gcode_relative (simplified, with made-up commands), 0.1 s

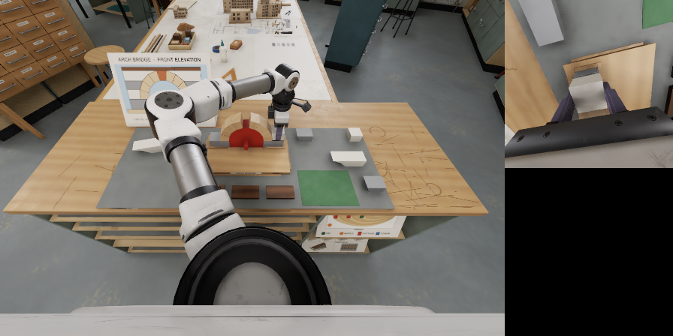R 798 -101 93, 0 0 -100, -100 1 0, 49. Base. Head 0 55. Camera 242 0 634, 57 0 -82, 0 -100 0

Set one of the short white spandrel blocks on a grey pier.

G91 G1 X0.0 Y0.5 Z-1.1 A0.0 B0.0 C0.0 S40.0
